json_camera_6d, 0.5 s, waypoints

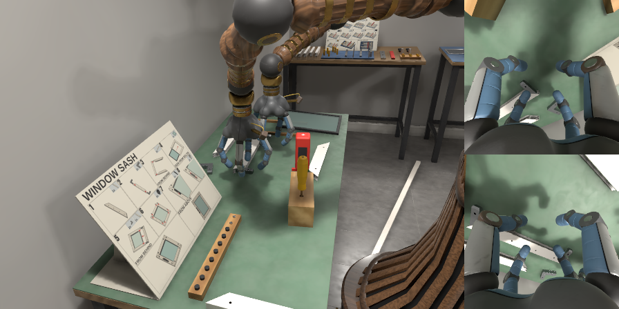R 151 -61 1345, 5 88 46, -55 41 -73, 85, tips 0 -52 179, 52 0 179, 0 52 179, -52 0 179. L 43 32 1168, 6 88 46, -22 46 -86, 84, tips 0 52 179, 52 0 179, 0 -52 179, -51 0 179. Base. Camera 653, -6 -89 -46
{"right": {"position": [0.151, -0.061, 1.345], "rotation": [0.836, 0.214, -0.506, -0.547, 0.414, -0.728], "gripper": 0.085, "thumb": [0.000, -0.052, 0.179], "index": [0.052, 0.000, 0.179], "middle": [0.000, 0.052, 0.179], "ring": [-0.052, 0.000, 0.179]}, "left": {"position": [0.043, 0.032, 1.168], "rotation": [0.974, 0.050, -0.220, -0.218, 0.464, -0.859], "gripper": 0.084, "thumb": [0.000, 0.052, 0.179], "index": [0.052, 0.000, 0.179], "middle": [0.000, -0.052, 0.179], "ring": [-0.051, 0.000, 0.179]}, "base": [0.000, 0.000, 0.000]}

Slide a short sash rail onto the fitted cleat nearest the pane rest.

{"right": {"position": [0.217, -0.062, 1.328], "rotation": [0.206, 0.442, -0.873, -0.977, 0.149, -0.155], "gripper": 0.084, "thumb": [0.000, -0.052, 0.179], "index": [0.052, 0.000, 0.179], "middle": [0.000, 0.052, 0.179], "ring": [-0.053, 0.000, 0.179]}, "left": {"position": [0.043, 0.032, 1.168], "rotation": [0.974, 0.050, -0.220, -0.218, 0.464, -0.859], "gripper": 0.084, "thumb": [0.000, 0.051, 0.178], "index": [0.052, 0.000, 0.179], "middle": [0.000, -0.052, 0.178], "ring": [-0.052, 0.000, 0.180]}, "base": [0.000, 0.000, 0.000]}
